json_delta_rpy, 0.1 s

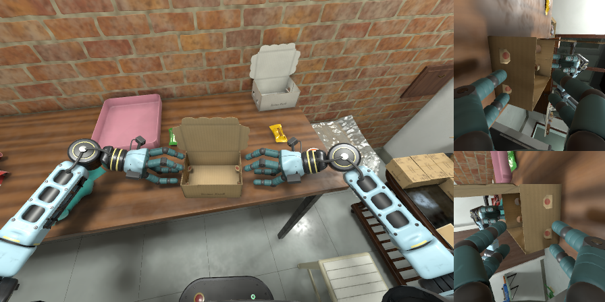R 419 -90 87, 16 89 -43, -7 -43 -90, 59, tips 19 -37 131, 19 37 131, -19 37 131, -19 -37 131. L 434 133 81, 4 -92 -39, 1 -39 92, 58, tips 19 37 131, 19 -38 131, -19 -37 131, -19 36 131. Base. Head -2 52. Camera 128 -3 546, 62 -2 -78, -3 -100 0

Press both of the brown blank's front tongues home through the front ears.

{"right": {"position": {"x": 0.4, "y": 3.5, "z": -1.7}, "grip": 0.54}, "left": {"position": {"x": -0.3, "y": -2.2, "z": -0.8}, "rotation": {"roll": 0.4, "pitch": 0.0, "yaw": 0.2}, "grip": 0.53, "thumb": {"thumb_x": 0.0, "thumb_y": 1.0, "thumb_z": 0.0}}}
